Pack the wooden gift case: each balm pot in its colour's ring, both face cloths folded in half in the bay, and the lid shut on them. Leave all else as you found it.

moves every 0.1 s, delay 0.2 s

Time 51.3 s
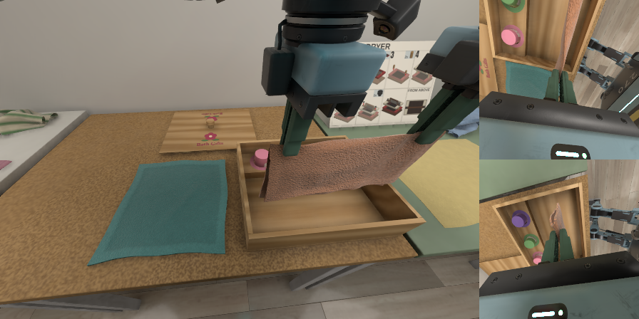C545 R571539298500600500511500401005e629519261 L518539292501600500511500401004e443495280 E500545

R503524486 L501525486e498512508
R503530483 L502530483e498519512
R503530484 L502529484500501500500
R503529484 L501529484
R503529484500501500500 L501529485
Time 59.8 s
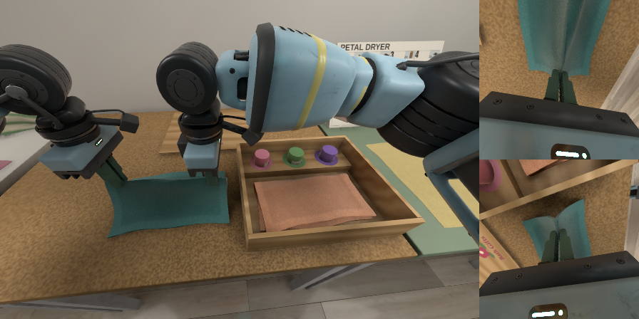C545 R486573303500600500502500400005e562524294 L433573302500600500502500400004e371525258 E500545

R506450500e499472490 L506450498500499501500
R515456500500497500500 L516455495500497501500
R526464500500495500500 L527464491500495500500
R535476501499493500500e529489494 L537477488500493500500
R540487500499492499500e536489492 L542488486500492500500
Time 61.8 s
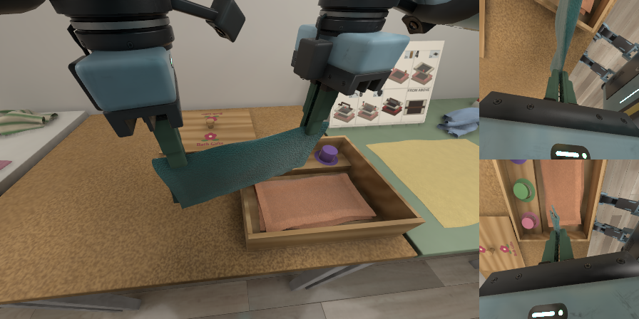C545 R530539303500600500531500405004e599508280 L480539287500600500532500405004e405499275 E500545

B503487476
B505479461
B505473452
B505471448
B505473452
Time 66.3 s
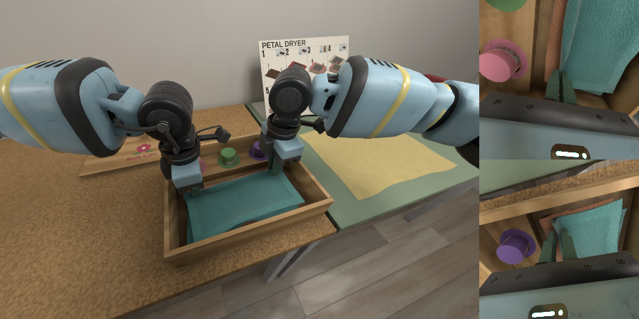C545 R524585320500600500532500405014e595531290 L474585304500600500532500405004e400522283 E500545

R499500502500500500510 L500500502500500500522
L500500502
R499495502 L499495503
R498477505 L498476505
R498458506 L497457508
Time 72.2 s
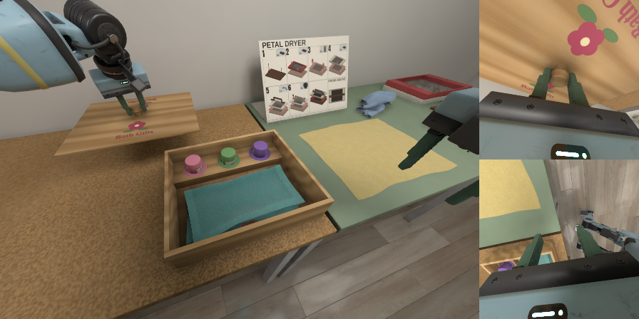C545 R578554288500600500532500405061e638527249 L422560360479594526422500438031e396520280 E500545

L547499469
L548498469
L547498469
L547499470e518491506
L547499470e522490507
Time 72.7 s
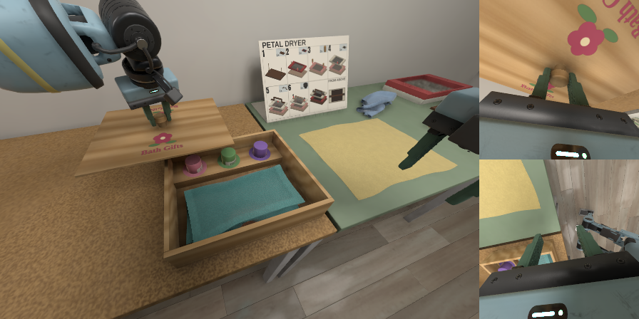C545 R578554288500600500532500405061e638527249 L447560344478594527422500437031e399516281 E500545

L546499469e524491507
L546498469e527491507
L546498469
L546498470
L546499470
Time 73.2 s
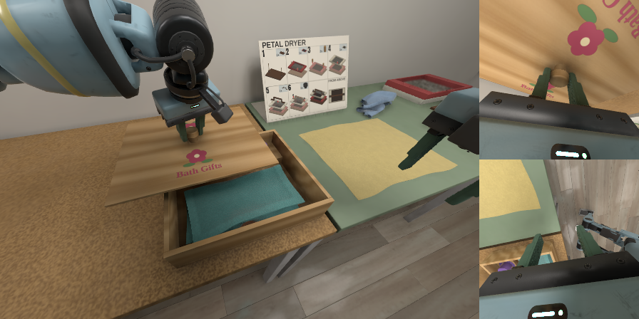C545 R578554288500600500532500405061e638527249 L472560328478594527422500437031e411512284 E500545

L545500471
L540505474
L532510479
L518509488
L506504496
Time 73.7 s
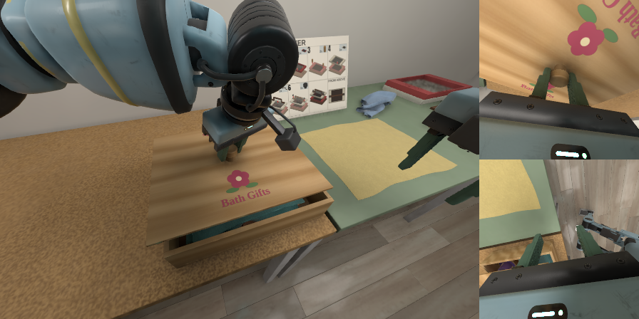C545 R578554288500600500532500405061e638527249 L496561313478594527422500438031e430509288 E500545

L499501500
L499501500e499498499
L500501499e500498499
L500500499e499500500
hold
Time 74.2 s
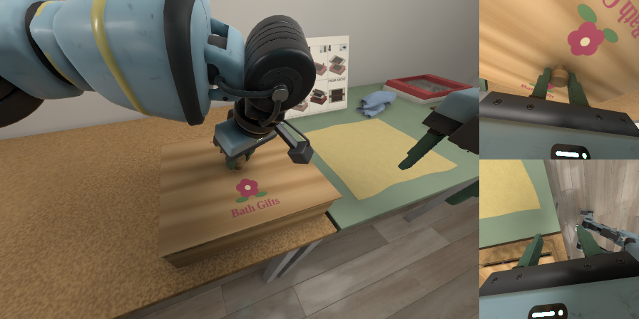C545 R578554288500600500532500405061e638527249 L499564311479594527422500438031e434510289 E500545

hold
hold
L499502503
L498506505
L498508504
L500507501
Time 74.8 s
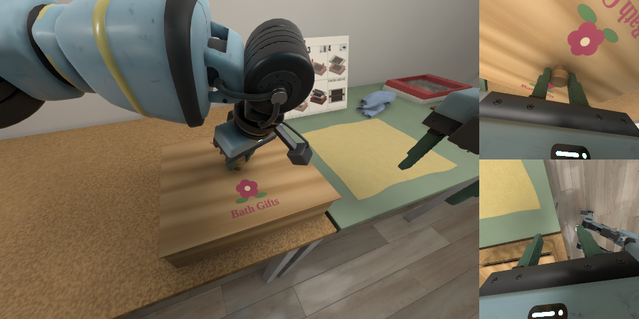C545 R578554288500600500532500405061e638527249 L498565312479594527422500438031e434511289 E500545

L500507499
L500506499
L500503500
hold
hold
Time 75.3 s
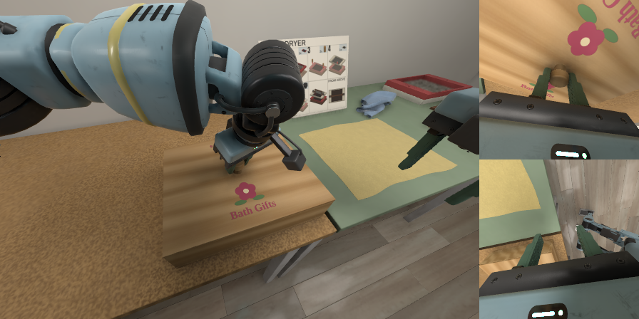C545 R578554288500600500532500405061e638527249 L498569313479594527422500438031e433513290 E500545

L500504500499500500529
hold
L500504500
hold
hold
hold
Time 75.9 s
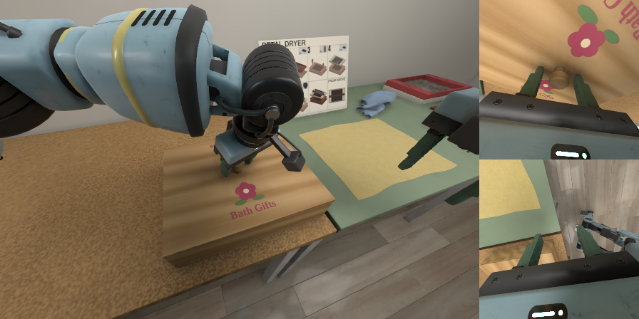C545 R578554288500600500532500405061e638527249 L498570313479594527422500438055e434514290 E500545

L500489500
L500470500e499483493
L496456500e497477490
L490453500e492478489
L480459501500500500508
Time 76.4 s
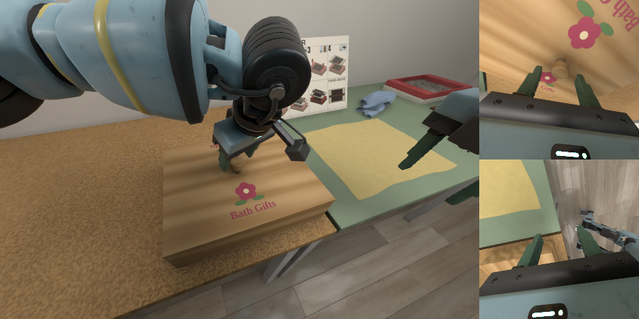C545 R578554288500600500532500405061e638527249 L498562313479594527422500438060e434510289 E500545

L469469501
L459479501500500500511
L454485500
L464491500
L483497500
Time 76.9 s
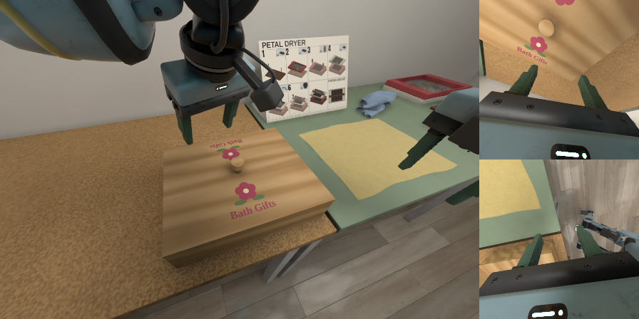C545 R578554288500600500532500405061e638527249 L482544313479594527422500438075e422503283 E500545

L497500500
hold
hold
hold
hold
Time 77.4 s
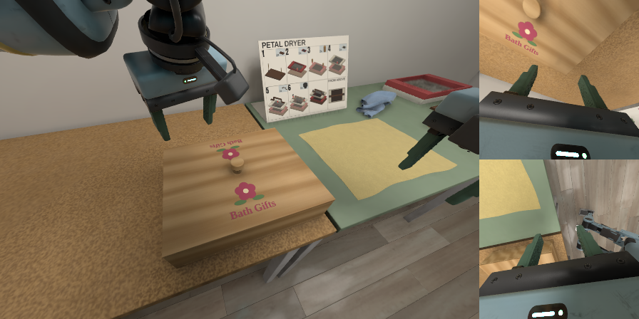C545 R578554288500600500532500405061e638527249 L475543312479594527421500438075e413503281 E500545

hold
hold
hold
hold
hold
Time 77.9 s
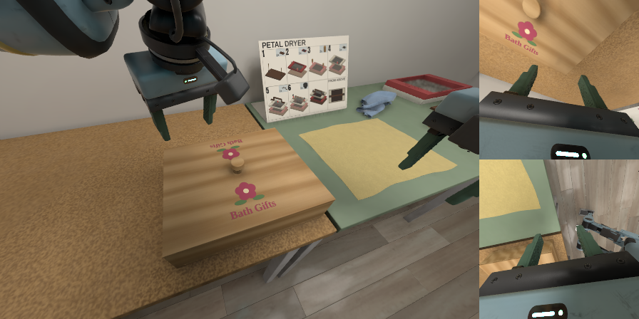C545 R578554288500600500532500405061e638527249 L476543313479594527422500438075e413503281 E500545

hold
hold
hold
hold
hold
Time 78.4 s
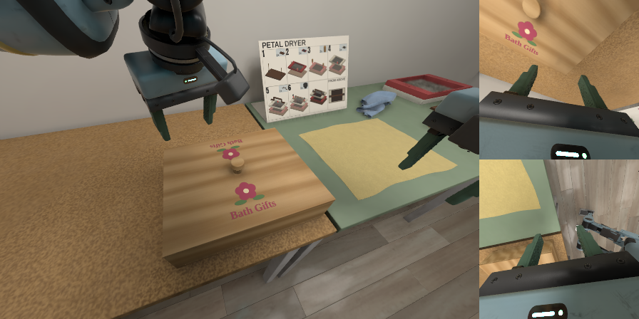C545 R578554288500600500532500405061e638527249 L476543313479594527422500438075e413503281 E500545

done
